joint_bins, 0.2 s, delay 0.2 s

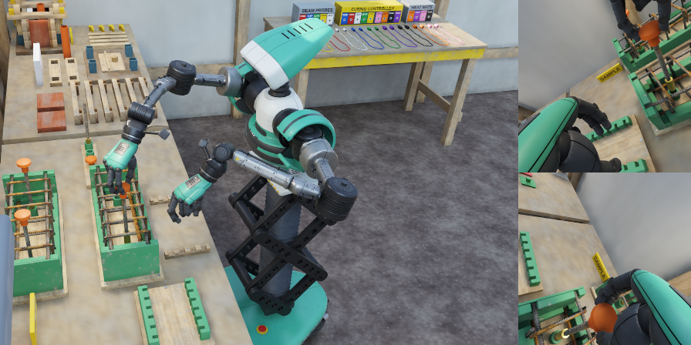R joints 112 0 -96 58 91 -59 28, 599 142 296, 0 2 -100, 83 55 1, 31, tips 5 23 123, 27 66 125, 9 74 125, -10 43 56, -20 38 54. L joints 88 82 -67 125 71 -78 47, 462 301 274, 0 0 -100, -100 -6 0, 41, tips 15 -19 125, 24 -74 125, 6 -74 126, -9 -40 65, -21 -39 60. Torso joints 268. Base. Camera 878 1527 1284, -38 -74 -55, -91 41 7

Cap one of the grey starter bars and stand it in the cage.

129 128 127 127 130 129 128 45 128 128 128 128 128 128 128 128 128 128 128 128 128 128 128 128 128 128 128 128 128 128 107 128 128 128 128 128 128 128 128 128 128 128 128 128 128 128 128 128 128 128
